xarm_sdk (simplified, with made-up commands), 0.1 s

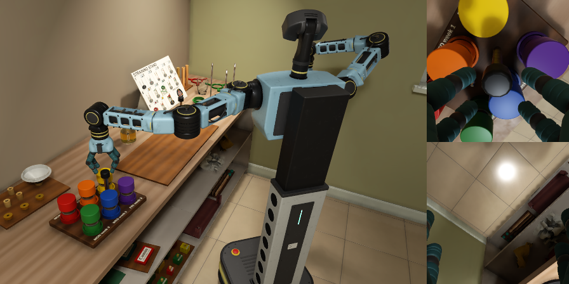R 394 -264 284, 0 0 -100, 0 100 0, 112, tips 19 -66 131, 19 66 131, -19 66 131, -19 -66 131. L 53 751 190, 0 0 -100, -15 -99 0, 40, tips 19 29 131, 19 -28 131, -19 -28 131, -19 28 131. Base. Camera -1014 711 927, 81 -29 -51, -30 -95 6
right.set_servo_cartesian([393.9, -264.1, 284.1, 180.0, -0.1, 179.9])
right.set_gripper_position(850)
right.move_thumb(18.6, -65.9, 131.2)
right.move_index(18.6, 65.7, 131.2)
right.move_middle(-18.6, 65.7, 131.2)
right.move_ring(-18.6, -65.7, 131.2)
left.set_servo_cartesian([52.6, 750.6, 190.2, -180.0, 0.1, -8.9])
left.set_gripper_position(306)
left.move_thumb(18.8, 28.8, 130.8)
left.move_index(18.6, -27.6, 131.1)
left.move_middle(-18.6, -28.2, 131.0)
left.move_ring(-18.6, 28.4, 130.7)
base.move(0.0, 0.0, 0.0)

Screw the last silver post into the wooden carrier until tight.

right.set_servo_cartesian([393.8, -263.3, 284.3, 180.0, 0.0, 180.0])
left.set_servo_cartesian([52.7, 751.5, 206.1, -180.1, 0.1, -8.9])
left.set_gripper_position(299)
left.move_thumb(18.5, 28.0, 131.5)
left.move_index(18.6, -27.9, 131.3)
left.move_middle(-18.6, -28.5, 131.1)
left.move_ring(-18.6, 28.3, 131.1)
base.move(0.1, 0.1, 0.0)
